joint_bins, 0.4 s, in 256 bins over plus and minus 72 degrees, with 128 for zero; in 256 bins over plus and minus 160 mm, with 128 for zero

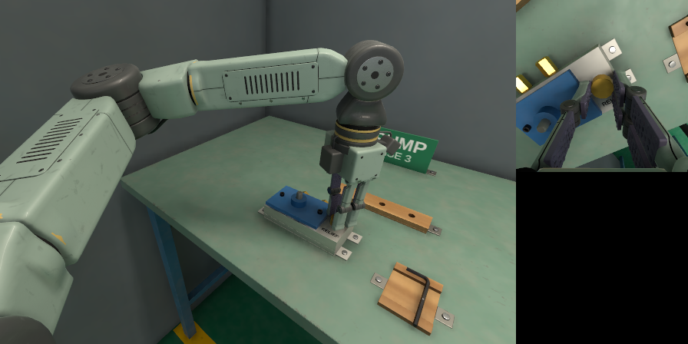R joints -18 99 80 108 78 97 -28, 596 -281 65, 0 0 -100, -90 -44 0, 25. Torso joints 617. Camera 221 -183 373, 85 12 -52, 13 -99 -1

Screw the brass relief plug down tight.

129 127 128 128 129 129 204 33 129
